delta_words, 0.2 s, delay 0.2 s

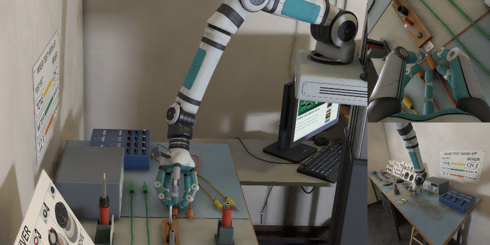R 15 816 1480, -3 76 -65, 4 65 76, 36, tips 0 -26 146, 24 -8 146, 15 21 146, -15 21 146, -25 -8 146. Camera 853, 2 36 93, 100 -5 0

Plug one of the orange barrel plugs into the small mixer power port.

R right 1 down 11 tipaway 0 close 2t500501500i499501500m500499500r500499500l501501500
